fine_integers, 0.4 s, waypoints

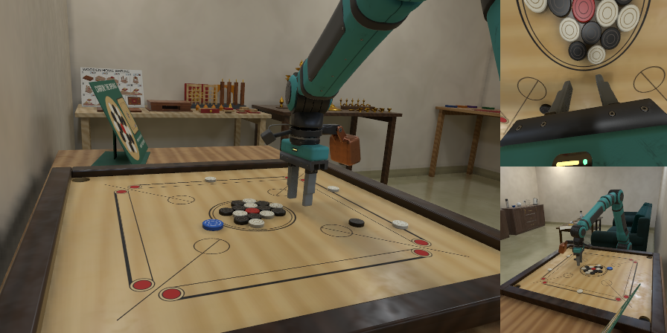R 822 -168 34, 0 1 -100, 98 18 0, 45. Base. Camera 107 215 289, 91 -34 -23, -33 -94 5
82152,-16839,3449,-20150,-24060,-94,4491,0,0,0

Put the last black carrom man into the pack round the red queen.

72127,-26192,2854,-24439,-19696,48,4491,-21,3,1
